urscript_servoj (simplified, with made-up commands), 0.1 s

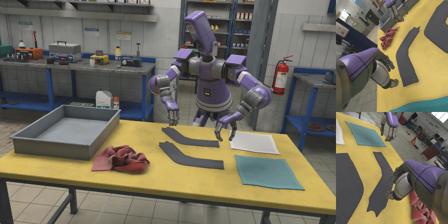R joints 95 10 -48 70 61 -75 -15, 627 41 944, 1 1 -100, 53 85 2, 34, tips 15 22 124, 21 71 125, 4 71 125, -12 72 122. L joints 101 49 -57 57 97 -70 -61, 650 340 943, 15 7 -99, -52 85 -2, 34, tips 15 -22 124, 21 -71 125, 4 -71 125, -12 -72 122. Torso joints 396. Base. Camera 1765 642 1453, -82 -46 -33, -50 86 5
right: servoj([1.6502, 0.1782, -0.8407, 1.2183, 1.0712, -1.3143, -0.2578])
right: rq_move(165)
right: set_thumb([0.015, 0.022, 0.124])
right: set_index([0.021, 0.071, 0.125])
right: set_middle([0.004, 0.071, 0.125])
right: set_ring([-0.012, 0.072, 0.122])
left: servoj([1.7580, 0.8543, -0.9981, 0.9968, 1.6905, -1.2279, -1.0673])
left: rq_move(165)
left: set_thumb([0.015, -0.022, 0.124])
left: set_index([0.021, -0.071, 0.125])
left: set_middle([0.004, -0.071, 0.125])
left: set_ring([-0.012, -0.072, 0.122])
set_torso([0.396])
set_base([0.000, 0.000, 0.0000])

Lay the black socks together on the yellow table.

right: servoj([1.6508, 0.1770, -0.8450, 1.2306, 1.0640, -1.3186, -0.2451])
right: rq_move(166)
left: servoj([1.7512, 0.8665, -0.9930, 1.0094, 1.6971, -1.2249, -1.0690])
left: rq_move(164)
left: set_thumb([0.015, -0.023, 0.124])
left: set_index([0.021, -0.070, 0.126])
set_base([0.010, -0.006, -0.0215])
